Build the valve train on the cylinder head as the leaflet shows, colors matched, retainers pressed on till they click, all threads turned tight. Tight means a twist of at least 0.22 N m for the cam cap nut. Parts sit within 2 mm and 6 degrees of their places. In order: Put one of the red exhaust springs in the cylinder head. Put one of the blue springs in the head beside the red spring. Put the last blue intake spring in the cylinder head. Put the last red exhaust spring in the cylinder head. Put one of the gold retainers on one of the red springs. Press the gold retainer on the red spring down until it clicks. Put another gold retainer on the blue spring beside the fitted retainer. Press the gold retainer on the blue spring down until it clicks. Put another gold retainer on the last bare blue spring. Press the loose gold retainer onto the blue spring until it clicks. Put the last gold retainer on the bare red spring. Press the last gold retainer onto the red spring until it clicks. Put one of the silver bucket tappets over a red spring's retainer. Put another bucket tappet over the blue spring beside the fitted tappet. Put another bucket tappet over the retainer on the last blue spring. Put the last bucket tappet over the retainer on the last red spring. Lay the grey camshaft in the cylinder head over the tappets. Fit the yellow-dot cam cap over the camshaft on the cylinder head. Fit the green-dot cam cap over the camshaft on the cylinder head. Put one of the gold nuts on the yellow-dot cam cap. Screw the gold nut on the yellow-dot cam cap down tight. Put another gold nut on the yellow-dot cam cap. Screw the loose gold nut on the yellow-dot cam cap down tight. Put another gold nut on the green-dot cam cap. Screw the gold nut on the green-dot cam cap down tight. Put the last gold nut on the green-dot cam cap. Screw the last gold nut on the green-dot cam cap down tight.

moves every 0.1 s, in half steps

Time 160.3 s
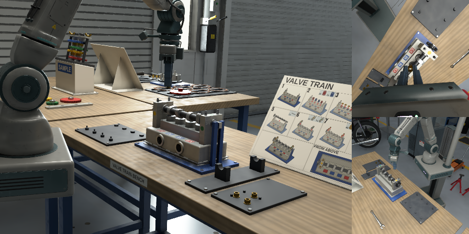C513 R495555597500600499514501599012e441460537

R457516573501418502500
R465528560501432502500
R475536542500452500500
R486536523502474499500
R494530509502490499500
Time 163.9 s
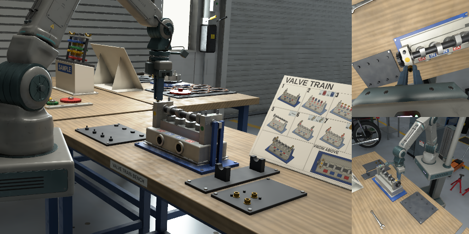C513 R487569612501600499531499405012e431465559

R496500500498618501500
R496500500500616500500
R496500500500616500500
R497500502500616500500
R495500503500616500500e474510526
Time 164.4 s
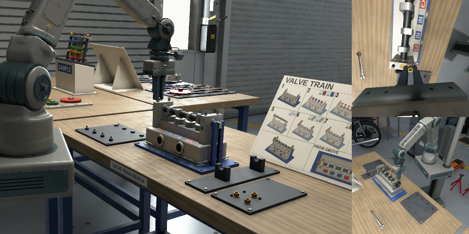C513 R487569611500600499428499430012e425467565

R496500505500614500500
R496500505500598500500
R498500504500578500500
R498500504500552500500
R499500506500528500511
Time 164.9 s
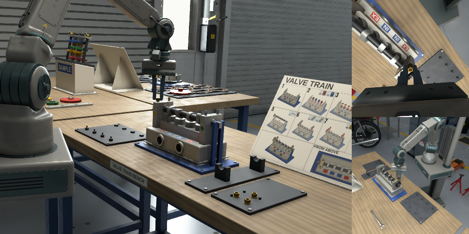C513 R487569611500600498400500505012e420469570

R499500506500512500500
R498500501
hold
R502498496
R502500499
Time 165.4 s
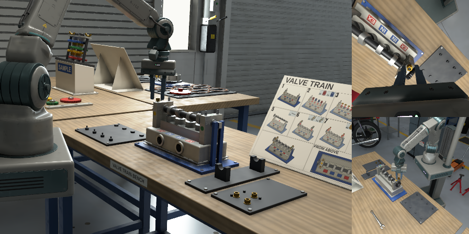C513 R486569612500600498401500511023e420469570

hold
R500500500
hold
R500500500501492502500
R500500500503450501500
R501500497503406498500
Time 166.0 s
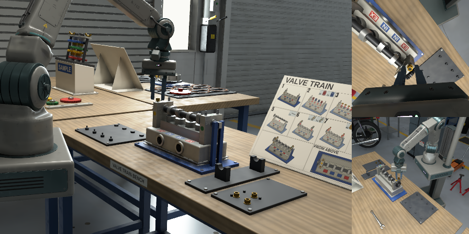C513 R486569612500600499400500503023e421469569

R501498497502388499500
R500498500500384500500
R500500500500382500500
R500500500502382499500
R500498500502384499500
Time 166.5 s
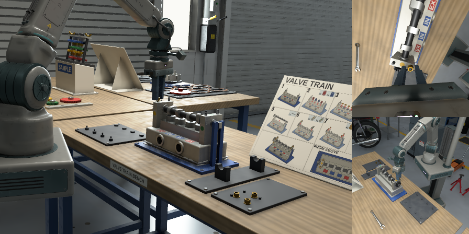C513 R487569612500600500449500414023e428466562

R500500500500384500500e515496486
R500500500500384500500
R500500500499382498500
R499498498501382497500
R499500498502384499500
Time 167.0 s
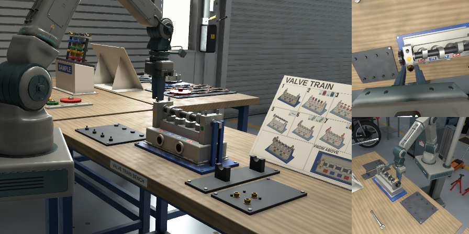C513 R486569612501600500564500423023e433465557

R500500500500384500500
R500500500499384498500
R500500500500382500500
R500500500500382500500
R502500499500384500500
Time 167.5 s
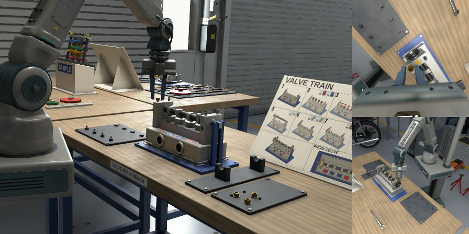C513 R486569612500600500597500523023e439465552

R502500499502384499500
R501500497502384499500
R499500498499382498500
R500500500499382498500e516504487
R500500500500386500500
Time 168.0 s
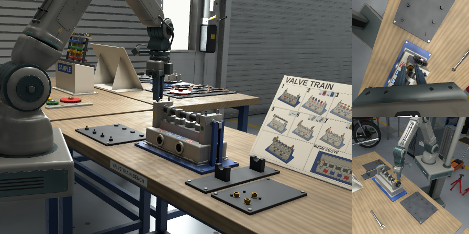C513 R487569612500600500523500597023e444465548

R500500500500402500500
R500500500502422499500
R500500500500448500500
R499500498500472500477
R500500500
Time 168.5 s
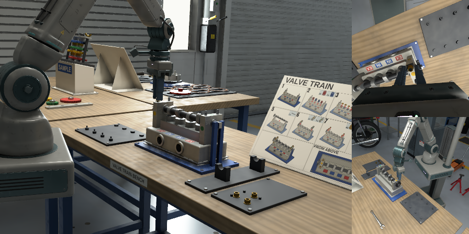C513 R486569612500600500460500592013e448466545

R500500500500498500500
hold
hold
hold
R500500500500550500500
R500500500501598502500
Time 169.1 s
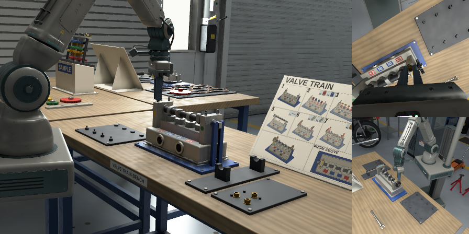C513 R486569612500600500484500599012e447466546

R500500500500616500500
R500500500500616500500
R500500500500616500500
R502500499500618500500
R502500499501618502500e475496521
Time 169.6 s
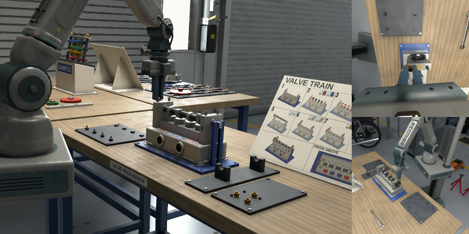C513 R487569612500600500574499567012e441465550

R499500498499618503500
R499500498498616501500
R499500498498616501500
R499500498499618503500
R499500498499618503500
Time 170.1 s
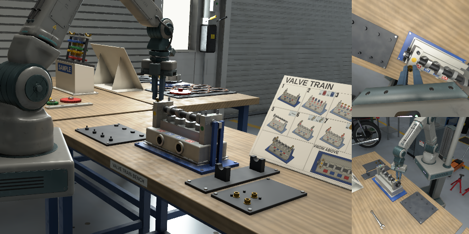C513 R487569612501600500588500453012e435465555

R499500498499616503500
R499500498499616503500
R497500499499616503500
R497500499499618503500e476504522
R497500499501618502500
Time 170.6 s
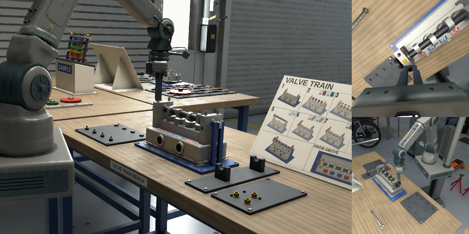C513 R487569611500600500497500400012e430465560

R497500502498616501500
R497500502499616503500
R497500502501616502500
R497500502501616502500
R497500502501614502500
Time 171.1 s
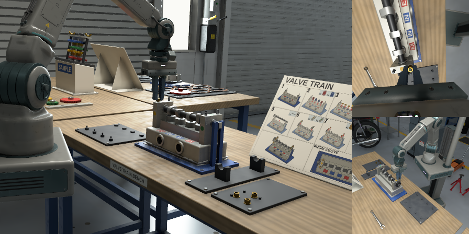C513 R487569611500600500410500457012e424467566

R498500504501598502500e477512524
R498500504499578503500
R498500504501552502500
R498500504500528500511
hold
